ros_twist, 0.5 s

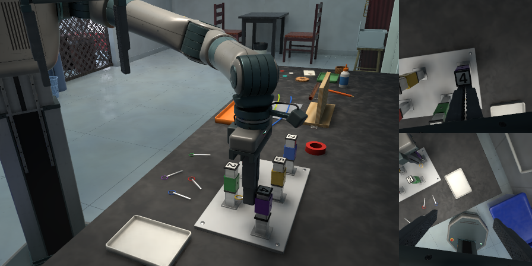R 598 116 365, 0 0 -100, 0 -100 0, 128. L 753 370 94, 0 1 -100, 57 -82 -1, 4. Camera 1206 6 505, -80 44 -41, 49 87 -3

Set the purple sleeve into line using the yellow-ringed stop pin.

right_twist: {linear: {x: 0.001, y: 0.001, z: 0.000}, angular: {x: 0.00, y: 0.00, z: 0.00}}
right_gripper: {position: 0.128}
left_twist: {linear: {x: 0.001, y: 0.001, z: -0.001}, angular: {x: -0.01, y: -0.01, z: 0.00}}
left_gripper: {position: 0.028}
